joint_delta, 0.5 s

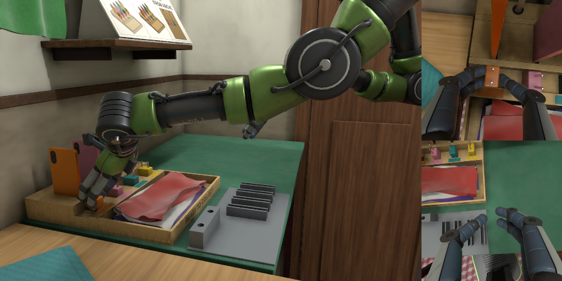R joints -13 -26 136 24 -65 104, 416 -138 157, 53 -14 -84, -26 -97 0, 14, tips 0 -16 145, 12 15 146, -12 15 147. L joints -7 36 45 47 -65 55, 760 66 53, 52 -9 -85, -24 -97 -5, 19, tips 0 18 145, 12 -17 146, -12 -17 146. Torso joints 678. Base. Camera 467 710 350, 6 -97 -25, -100 -6 -1

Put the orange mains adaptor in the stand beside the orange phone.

R501501499501500500501t500500500i500500500m500500500 L500506483504508492485t500487495i500513495m500511496 B500500500
